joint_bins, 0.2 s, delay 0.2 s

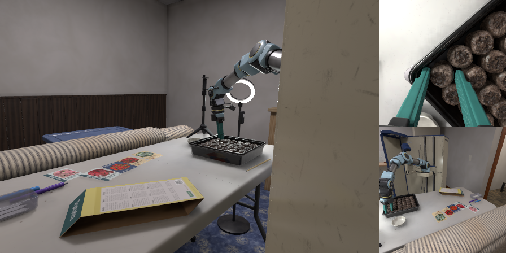R joints 94 70 29 55 141 -65 116, 228 -836 47, -14 -1 -99, -1 100 0, 39. Torso joints 645. Camera 525 333 313, -11 -98 -17, -99 11 2

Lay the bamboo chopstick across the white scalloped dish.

131 111 130 143 127 125 127 116 128
